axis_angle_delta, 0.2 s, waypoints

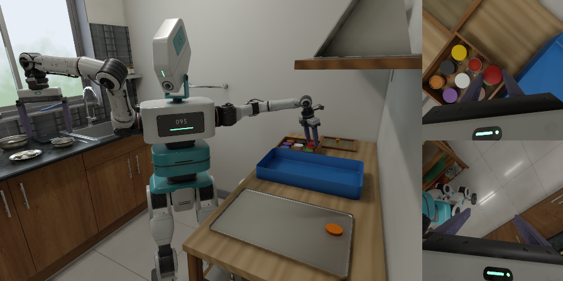R 138 -507 359, 0 0 -100, 0 -100 0, 128. L -12 792 109, -1 27 -96, 100 5 1, 55. Base. Camera 1190 -136 614, -92 23 -32, 26 97 -3

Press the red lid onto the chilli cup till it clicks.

right position: -0.1 0.1 0.0
left position: -6.1 3.7 0.0; rotation: 0.26 -0.06 0.96 2.0; gripper: 4.6
base: 0.0 0.0 0.0
